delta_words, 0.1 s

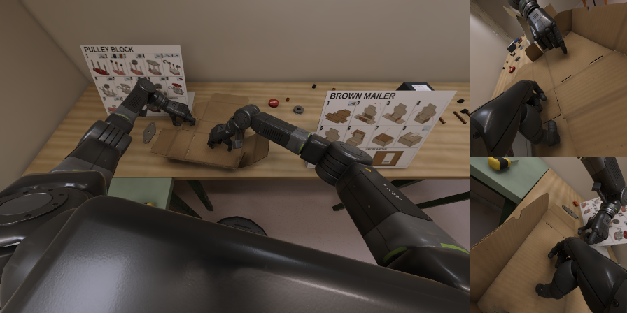R -66 578 383, -1 100 0, -99 -1 17, 41, tips 15 7 124, 15 82 125, 6 43 71, -10 40 63, -21 39 57. L -241 592 522, 12 99 -1, -99 12 10, 29, tips 16 -17 107, 16 -78 108, 6 -44 74, -10 -40 66, -22 -39 60. Base. Head 14 59. Camera 595, 0 86 51, 100 0 0

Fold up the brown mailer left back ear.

R right 5 down 20 near 2 tipright 1 close 17t501509500i501495500m500500498r500500498l501500498 L right 4 down 6 tipaway 0 close 1t499500500i500500500m500500500r499500500l500500501 B500500500 E500500
